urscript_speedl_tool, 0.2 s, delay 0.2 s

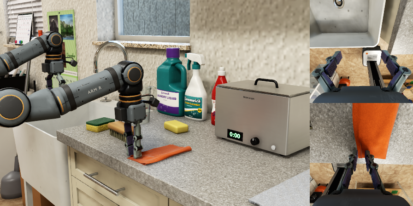R -66 354 1013, 4 100 3, 64 0 -77, 21. L -411 275 1482, 0 100 0, 64 0 -77, 106. Camera 1287, 0 21 98, 100 1 0

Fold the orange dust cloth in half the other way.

speedl(in_tool([-0.003, -0.001, 0.006, 0.00, 0.00, 0.00]), a=5) # right
rq_move(255) # right
speedl(in_tool([0.000, 0.000, 0.000, 0.00, 0.00, 0.00]), a=5) # left
rq_move(0) # left
